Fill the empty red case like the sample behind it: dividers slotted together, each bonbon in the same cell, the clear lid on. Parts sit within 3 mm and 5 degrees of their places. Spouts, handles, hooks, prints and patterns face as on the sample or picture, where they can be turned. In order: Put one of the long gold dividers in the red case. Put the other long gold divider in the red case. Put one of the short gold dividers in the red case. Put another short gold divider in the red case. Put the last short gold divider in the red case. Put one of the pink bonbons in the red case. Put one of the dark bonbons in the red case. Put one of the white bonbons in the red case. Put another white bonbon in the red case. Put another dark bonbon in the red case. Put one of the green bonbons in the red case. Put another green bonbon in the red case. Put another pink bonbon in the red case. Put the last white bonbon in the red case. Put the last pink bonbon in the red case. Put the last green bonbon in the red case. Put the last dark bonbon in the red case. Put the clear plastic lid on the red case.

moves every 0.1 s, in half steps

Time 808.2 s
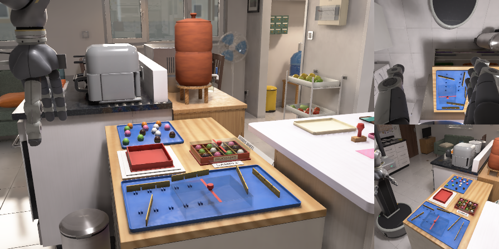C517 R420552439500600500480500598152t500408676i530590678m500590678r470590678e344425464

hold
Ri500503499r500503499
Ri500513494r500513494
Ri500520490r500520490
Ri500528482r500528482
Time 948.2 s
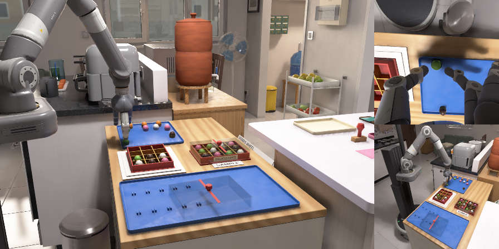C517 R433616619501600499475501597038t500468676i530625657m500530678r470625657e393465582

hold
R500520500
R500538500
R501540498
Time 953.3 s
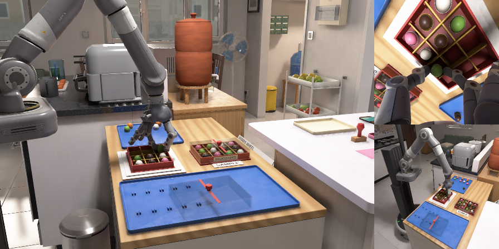C517 R476616577507600496414508551030t500472675i530625657m500526678r470625657e421465559

Rt500495500
Rt500493501m500500499
Rt500495501m500501500
Rm500501500
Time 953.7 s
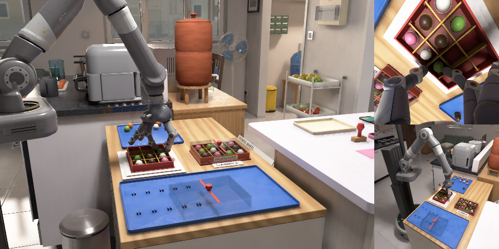C517 R476616577507600496414508551036t500466676i530625657m500525677r470625657e421465559

Rt500499500
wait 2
R494482520499498502500t500503500m500504501
R487468543
R480474570500496500500
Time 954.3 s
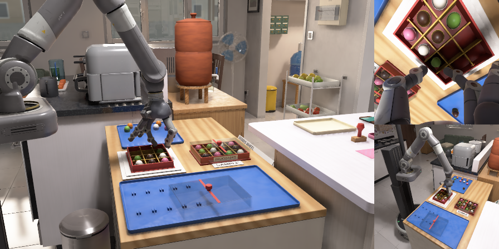C517 R475614580506600496414507550038t500466676i530625657m500527678r470625657e418463560

R475490593502492501500
R473498605501490503500
R471498604501492503500e483518547
R470498602501492503500e483520547
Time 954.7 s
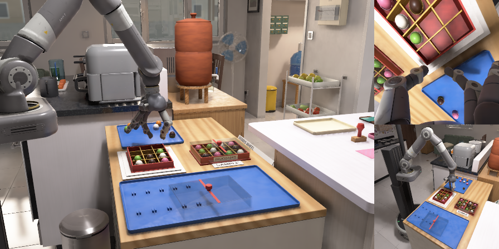C517 R469611600505600497411506546038t500468676i530625657m500529678r470625657e414466568

R472498603501490503500e486520545
R474500604502490501500
R471502604504490502500
R470502603503490504500
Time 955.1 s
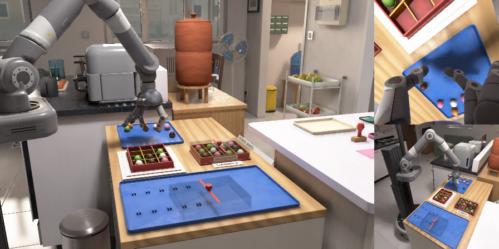C517 R462611626504600498408504538038t500468676i530625657m500529678r470625657e412471578

R473500601501492503500
R474502604502492501500
R471504604502490501500
R472506603502490501500e489546548
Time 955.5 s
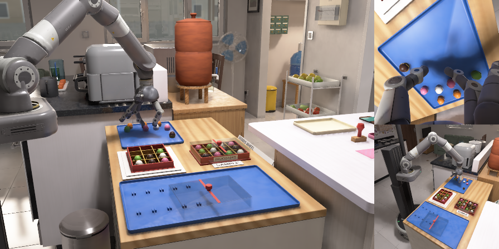C517 R456612649502600498405502532038t500468676i530625657m500529678r470625657e410479588

R474508599504492502500e489550548
R475516588504492502500
R481522571502494501500
R489516539
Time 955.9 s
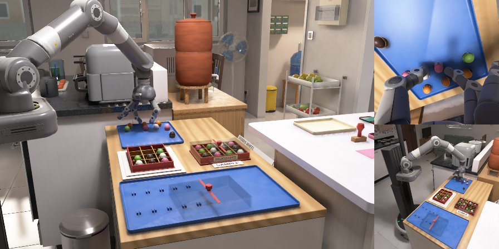C517 R451614667501600499404501527038t500468676i530625657m500529678r470625657e408491598

R496504512
hold
R501498498
R502504501
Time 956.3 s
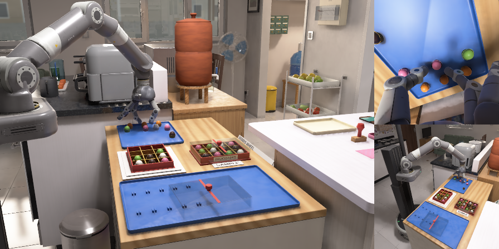C517 R450616670501600500404501527038t500468676i530625657m500529678r470625657e408492599

R500520500
R501536498
R501540498
R502530501
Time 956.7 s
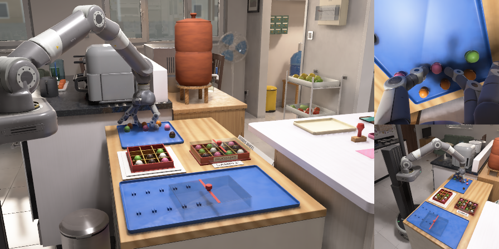C517 R450622670501600500404501526038t500468676i530625657m500529678r470625657e409496600

R500516500
hold
hold
Rt500504501m500498501
Rt500506500m500494499
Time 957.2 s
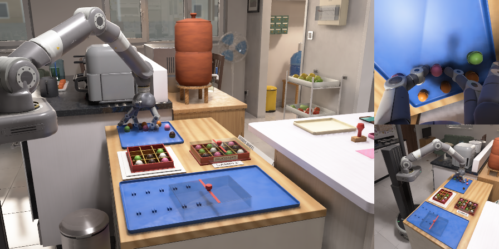C517 R450624670501600500404501527036t500469676i530625657m500529679r470625657e410497601

hold
Rt500507499m500494499
Rt500507499m500494498
hold
